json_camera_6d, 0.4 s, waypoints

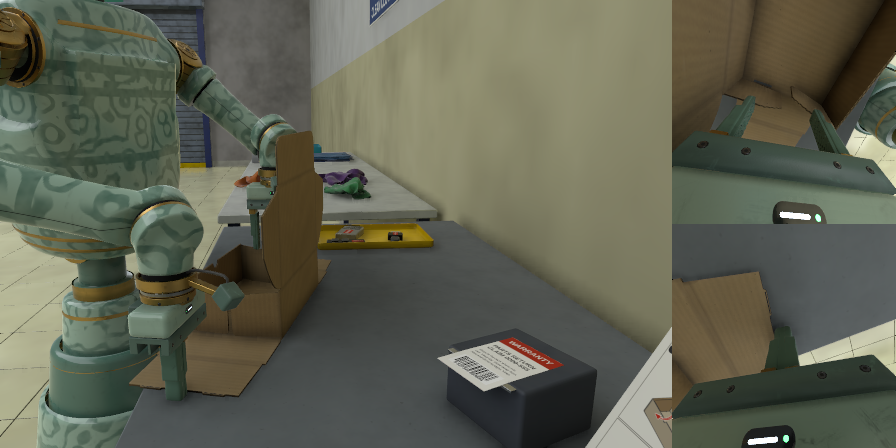R -199 205 625, 0 98 22, -12 21 -97, 0. L -116 38 1013, 0 97 23, -100 -1 7, 77. Base. Camera 353, 0 -97 -23
{"right": {"position": [-0.199, 0.205, 0.625], "rotation": [0.992, 0.022, -0.122, -0.124, 0.215, -0.969], "gripper": 0.000}, "left": {"position": [-0.116, 0.038, 1.013], "rotation": [-0.068, 0.229, -0.971, -0.998, -0.011, 0.068], "gripper": 0.077}, "base": [0.000, 0.000, 0.000]}

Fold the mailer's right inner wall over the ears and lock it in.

{"right": {"position": [-0.197, 0.204, 0.635], "rotation": [0.992, 0.021, -0.122, -0.124, 0.218, -0.968], "gripper": 0.000}, "left": {"position": [-0.119, 0.049, 1.017], "rotation": [-0.071, 0.234, -0.970, -0.997, -0.016, 0.069], "gripper": 0.079}, "base": [0.000, 0.001, -0.001]}
